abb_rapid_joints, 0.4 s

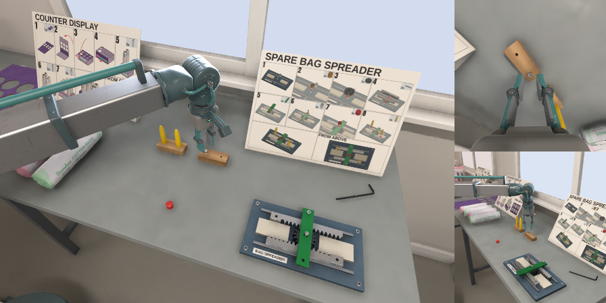R joints 40 91 168 168 0 -91 -99, 655 -518 65, 0 -1 -100, -85 53 0, 23. Torso joints 591. Base. Camera 178 -721 617, 64 18 -75, 29 -96 2
MoveAbsJ [40.5,90.9,168.3,168.2,-0.3,-90.8,-98.7], vmax, fine, tool0;
g_MoveTo 22.7;
Set_torso [591.0];
Set_base [0.0,0.0,0.0];

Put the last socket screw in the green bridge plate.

MoveAbsJ [40.4,90.3,168.9,168.8,-0.3,-90.5,-99.8], vmax, fine, tool0;
